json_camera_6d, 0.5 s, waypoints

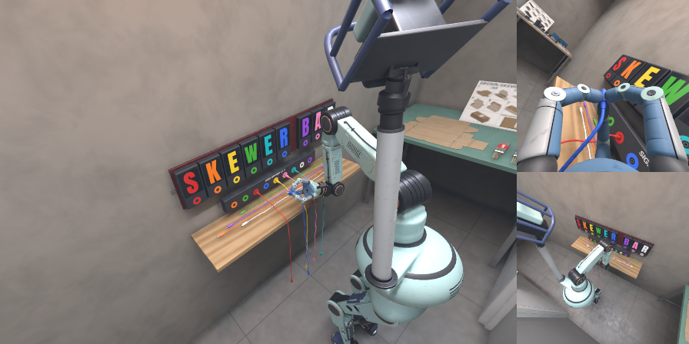R 145 92 1078, -90 7 -42, -35 -69 63, 7, tips 0 -10 131, 10 6 131, -11 7 132. Base. Camera 1661, -10 -82 -56
{"arm": {"position": [0.145, 0.092, 1.078], "rotation": [0.248, -0.718, -0.651, -0.349, -0.693, 0.631], "gripper": 0.007, "thumb": [0.000, -0.010, 0.131], "index": [0.010, 0.006, 0.131], "middle": [-0.011, 0.007, 0.132]}, "base": [0.000, 0.000, 0.000]}

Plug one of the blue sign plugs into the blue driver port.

{"arm": {"position": [0.134, 0.094, 1.111], "rotation": [0.049, -0.744, -0.667, -0.039, -0.669, 0.743], "gripper": 0.004, "thumb": [-0.001, 0.005, 0.120], "index": [-0.010, -0.005, 0.112], "middle": [0.012, -0.007, 0.108]}, "base": [0.000, 0.000, 0.000]}
